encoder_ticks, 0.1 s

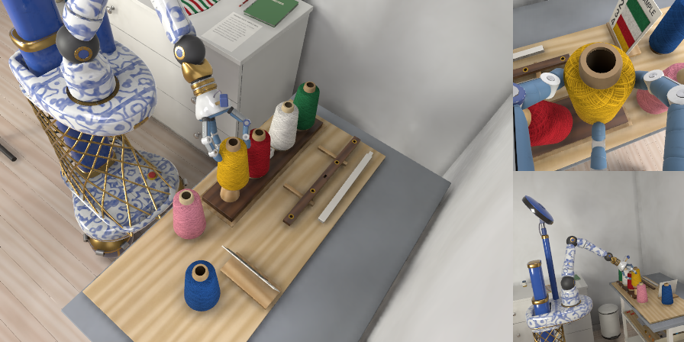R joints -70 26 -68 119 2 4 150, 609 33 1020, 74 -22 -64, -56 -74 -39, 78, tips 0 -43 146, 35 24 147, -47 27 147. Torso joints 488. Base. Camera 1001 -424 1794, -32 48 -82, 76 65 8
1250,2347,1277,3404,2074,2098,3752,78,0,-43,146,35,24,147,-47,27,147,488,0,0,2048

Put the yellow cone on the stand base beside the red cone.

1252,2355,1280,3408,2076,2091,3752,63,0,-34,145,27,13,145,-47,27,147,488,0,0,2048
